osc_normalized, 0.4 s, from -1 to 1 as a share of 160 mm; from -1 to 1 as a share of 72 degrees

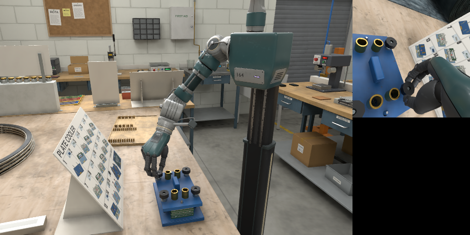R 545 -59 85, 1 1 -100, 98 17 1, 20, tips 13 30 124, 24 66 125, 6 64 124, -10 43 56, -22 42 51. Base. Camera 1042 529 545, -67 -67 -32, -71 71 0

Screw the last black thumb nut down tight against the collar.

[0.003, -0.001, 0.000, 0.002, -0.002, 0.070, 0.49, -0.025, -0.080, 0.019, 0.009, 0.056, 0.010, 0.001, 0.039, 0.009, 0.000, 0.000, 0.000, 0.000, 0.000, 0.000, 0.001, -0.001, -0.001]
